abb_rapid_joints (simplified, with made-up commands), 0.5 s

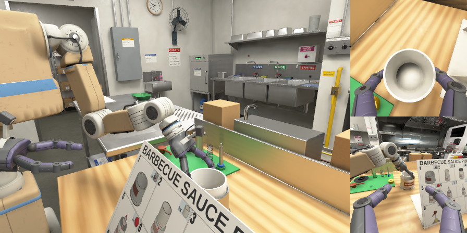R joints 0 -6 -39 107 -25 -33 94, 337 152 238, 47 86 -20, 88 -48 0, 75, tips 0 -46 146, 0 45 146. L joints 11 4 19 100 -2 -74 91, 484 437 108, 57 19 -80, 31 -95 0, 98, tips 0 59 147, 0 -56 147. Torso joints 641. Camera 806 59 436, -73 63 -28, 66 75 -5
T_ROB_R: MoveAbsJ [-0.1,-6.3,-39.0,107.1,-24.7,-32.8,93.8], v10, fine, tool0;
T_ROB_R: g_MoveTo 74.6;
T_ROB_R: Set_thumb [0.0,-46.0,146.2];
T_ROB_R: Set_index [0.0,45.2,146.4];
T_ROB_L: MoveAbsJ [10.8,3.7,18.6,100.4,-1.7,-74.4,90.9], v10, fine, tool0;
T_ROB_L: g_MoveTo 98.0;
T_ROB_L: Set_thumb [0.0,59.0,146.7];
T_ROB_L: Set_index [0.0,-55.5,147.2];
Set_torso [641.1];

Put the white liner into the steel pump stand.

T_ROB_R: g_MoveTo 74.7;
T_ROB_R: Set_thumb [0.0,-46.5,146.2];
T_ROB_R: Set_index [0.0,45.2,146.1];
T_ROB_L: MoveAbsJ [9.6,2.9,19.5,106.0,-2.0,-78.7,90.3], v50, fine, tool0;
T_ROB_L: g_MoveTo 111.7;
T_ROB_L: Set_thumb [0.0,66.8,146.2];
T_ROB_L: Set_index [0.0,-64.1,146.9];
